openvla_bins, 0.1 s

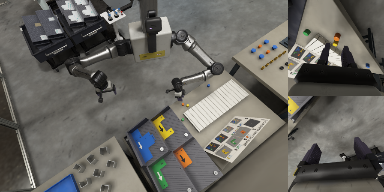R -245 -22 1080, 8 44 89, -98 17 0, 94. L 322 18 1407, 34 68 65, 38 -73 57, 35. Base. Camera 1385, -8 -44 -89

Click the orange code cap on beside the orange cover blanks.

128 128 128 128 128 128 255 127 128 128 127 142 129 94 128 128 128
